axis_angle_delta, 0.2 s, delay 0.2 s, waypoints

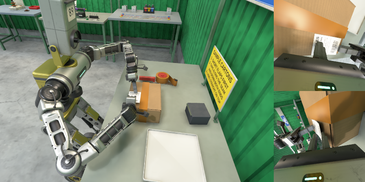R 398 -22 136, -3 91 -42, 2 -42 -91, 15. L 401 76 132, 24 -40 -88, 2 -91 42, 0. Base. Camera 495 -676 753, -9 77 -63, 99 13 2

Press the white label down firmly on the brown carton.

right position: -0.6 -3.1 1.0; rotation: -0.82 0.29 0.50 0.5; gripper: 2.5
left position: -0.3 -5.1 2.0; rotation: 0.99 0.13 0.01 0.6
base: 0.0 0.0 0.0
